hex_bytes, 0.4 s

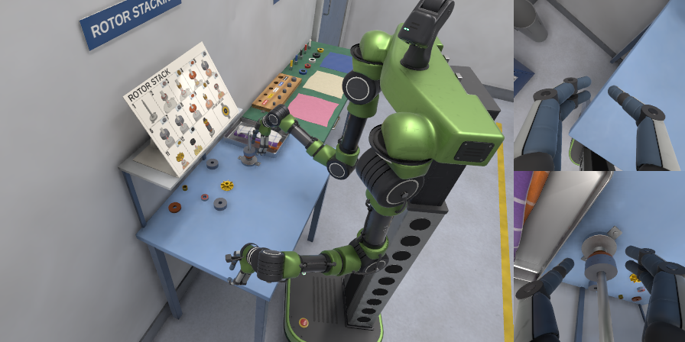R 24 1071 1261, -29 95 -14, 35 -2 -94, 74, tips 0 -46 146, 12 45 147, -12 46 146. L -55 1046 577, -47 88 4, -13 -12 98, 24, tips 0 21 146, 12 -20 147, -12 -20 146. Base. Camera 1153, 2 70 71, 100 -2 0

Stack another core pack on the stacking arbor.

9238B2783800800800681800800800800800800800800800800800800800800800CF1800800800800800800800800800800800800
